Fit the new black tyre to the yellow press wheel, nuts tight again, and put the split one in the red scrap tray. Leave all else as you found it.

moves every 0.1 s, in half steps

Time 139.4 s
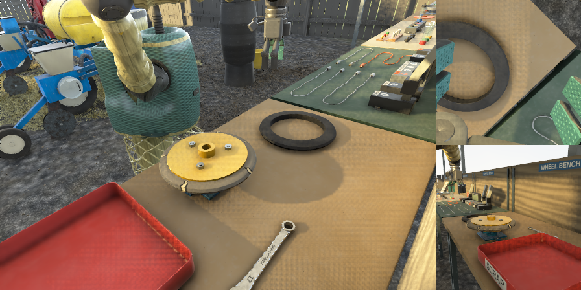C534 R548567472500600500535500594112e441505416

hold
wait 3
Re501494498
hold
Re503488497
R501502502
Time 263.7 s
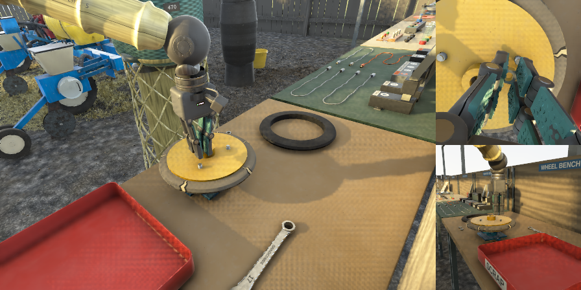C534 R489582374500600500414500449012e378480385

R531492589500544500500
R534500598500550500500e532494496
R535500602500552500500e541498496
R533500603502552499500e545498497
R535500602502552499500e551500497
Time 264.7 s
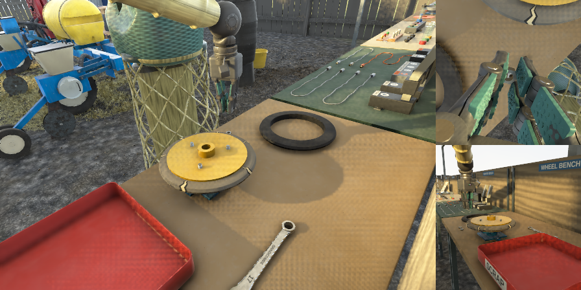C534 R508582429500600500409500541012e404477384

R532512599500552500500
R530528593500550500500
R527552575502540499500e567546507
R516580547502524499500e547568504
R506592521502512499500e528568502
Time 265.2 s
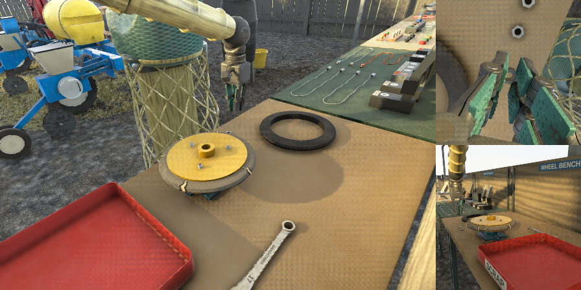C534 R514596448499600500429499570012e423487385

R500588506
R499574502e511548503
R501552502e505540503
R500536500
R500524500
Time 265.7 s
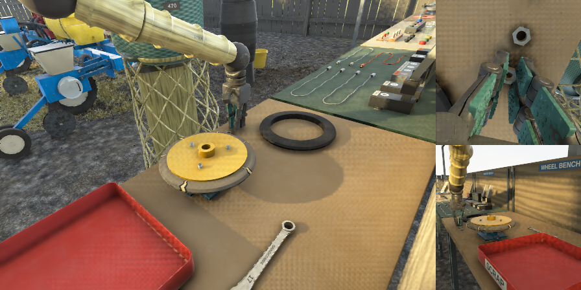C534 R514612449500600501429499571012e427499386

R500514500
hold
hold
R500502500498500501512
R500496500
R500472500
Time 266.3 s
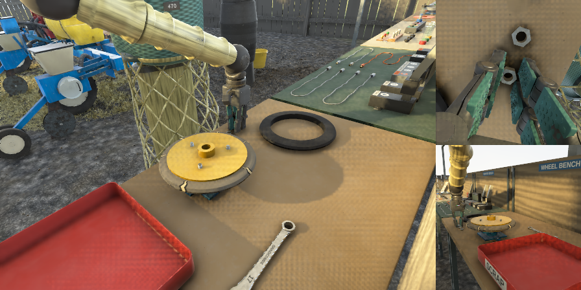C534 R514612449499600500429500571026e428499386

R499442498
R498414494499502498500e477452492
R497400489502504499503e462448493
R491402469502506499500e454436493
R482414447500510500505e439438493
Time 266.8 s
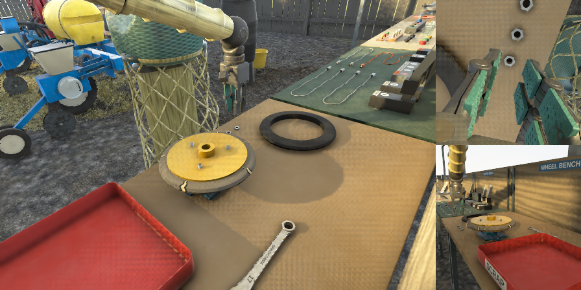C534 R513591445501600500431500573028e420485385

R474440426501516502500e424458492
R468464409501520502505e423478494
R465482398500522500500e419486495
R465496398500522500505e422496497
R465502398500524500500e431500500
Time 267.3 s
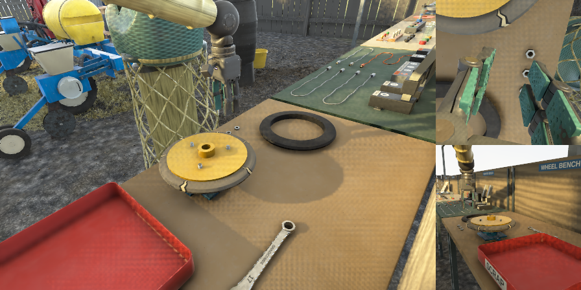C534 R504581421501600500445500584043e399479383

R465500398498524501505e435500501
R465502398498522501500e438500502
R465502398501522502504e449504503
R467502404501520502500e453502504
R470500413498518501500e459500504
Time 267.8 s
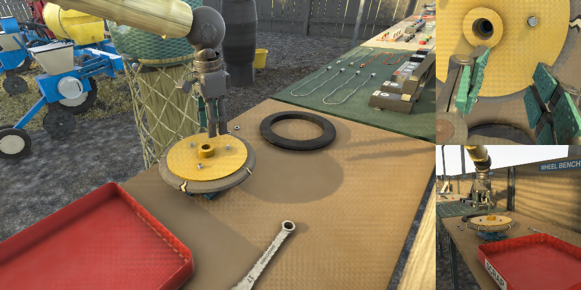C534 R495582394500600501464499593052e383479384

R476500436498514501500e470502503
R485500457498510501500
R494500479
hold
hold
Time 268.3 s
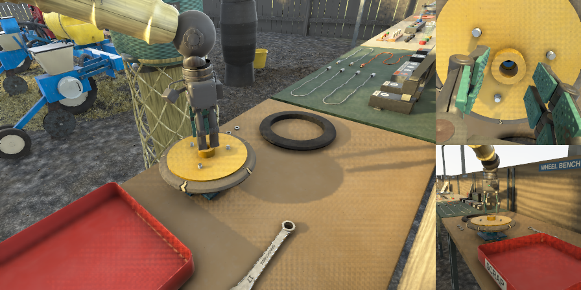C534 R491582383500600500471500596052e379480385

hold
hold
R502520499
R502538501
R501540502
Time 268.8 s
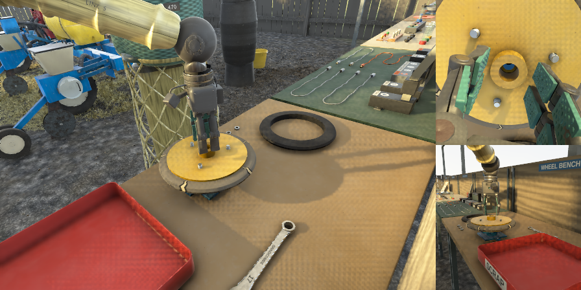C534 R491586383500600500471500596052e380481384

R501530502
R501518502
hold
hold
R500498500500500500460
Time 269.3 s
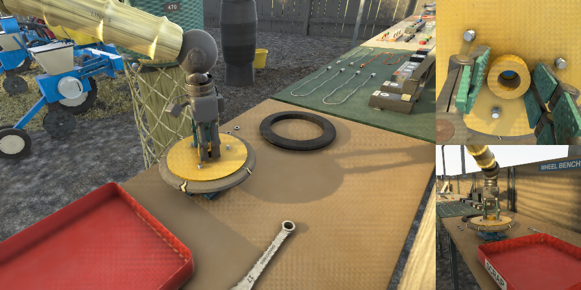C534 R491590383500600500471500596052e382483384

R500498500500500500460
R500500500500500500460
R500500500500500500460
hold
hold
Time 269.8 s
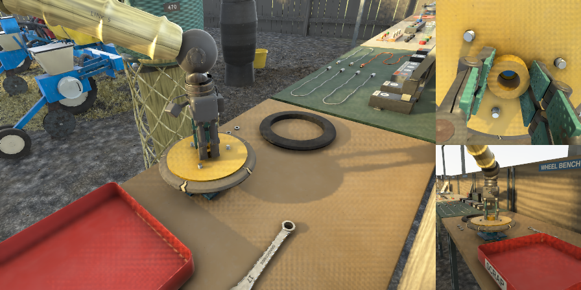C534 R491590383500600500471500596041e381483384

R501478502
R502454501
R508434500
R518432499
R546448492e530480497
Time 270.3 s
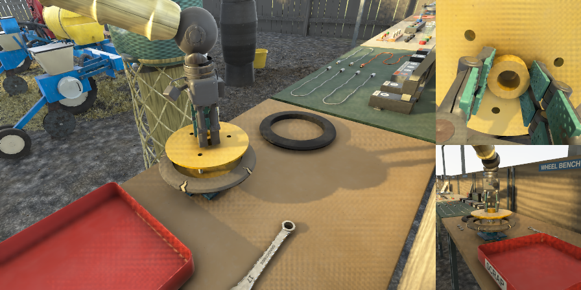C534 R493579383500600500471500596041e381476385

R574470484e565496493
R596488479e586506493
R602496479
R603496481
R603496481498502499500e595514505
